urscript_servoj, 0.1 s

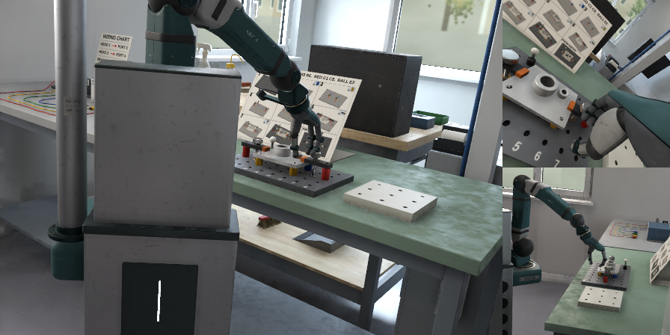R joints 53 -8 129 22 0, 325 -331 947, 0 0 -100, 60 -80 1, 40, tips 15 20 124, 21 75 126, 5 75 126. Torso joints 480. Base. Camera -976 -54 1272, 96 -10 -28, -8 -99 9
servoj([0.9317, -0.1450, 2.2554, 0.3824, 0.0006])
rq_move(150)
set_thumb([0.015, 0.020, 0.124])
set_index([0.021, 0.075, 0.126])
set_middle([0.005, 0.075, 0.126])
set_torso([0.480])
set_base([0.000, 0.000, 0.0000])

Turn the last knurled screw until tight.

servoj([0.9461, -0.0797, 2.2143, 0.3613, -0.0028])
rq_move(152)
set_index([0.021, 0.074, 0.126])
set_middle([0.004, 0.075, 0.126])
set_base([0.000, 0.000, -0.0001])
